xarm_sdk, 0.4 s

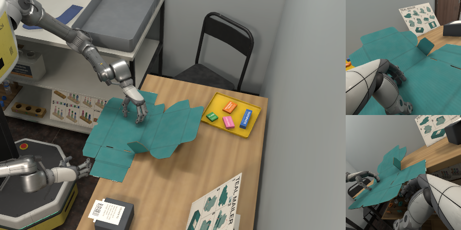R 462 -149 742, 2 93 -38, 100 -2 0, 66, tips 12 10 134, 25 92 135, 7 92 135, -11 93 131. L 619 116 782, -5 -34 -94, -95 32 -6, 56, tips 13 -15 134, 25 -87 135, 7 -87 135, -11 -87 131. Base. Camera 1025 -1110 2137, -12 69 -72, 97 22 5
right.set_servo_cartesian([461.5, -149.1, 742.4, -180.0, -67.9, 88.9])
right.set_gripper_position(541)
right.move_thumb(11.9, 9.8, 134.1)
right.move_index(25.2, 92.2, 135.3)
right.move_middle(6.6, 91.8, 134.8)
right.move_ring(-11.1, 93.0, 131.2)
left.set_servo_cartesian([619.3, 116.3, 782.4, -176.2, -19.9, -109.9])
left.set_gripper_position(456)
left.move_thumb(12.7, -14.9, 134.2)
left.move_index(24.9, -86.5, 135.3)
left.move_middle(6.7, -86.8, 135.0)
left.move_ring(-11.3, -87.0, 131.3)
base.move(0.0, 0.0, 0.0)

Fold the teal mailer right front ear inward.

right.set_servo_cartesian([462.9, -119.3, 775.3, -179.6, -65.4, 88.8])
right.move_thumb(12.1, 9.9, 134.1)
right.move_index(24.9, 91.9, 135.4)
right.move_middle(6.7, 91.1, 134.9)
right.move_ring(-11.1, 92.6, 131.2)
left.set_servo_cartesian([619.1, 116.0, 772.8, -175.6, -20.0, -110.2])
left.set_gripper_position(333)
left.move_thumb(13.8, -19.8, 134.3)
left.move_index(25.1, -87.3, 135.3)
left.move_middle(6.7, -87.4, 135.5)
left.move_ring(-11.5, -86.4, 131.4)
base.move(-0.1, 0.1, 0.0)
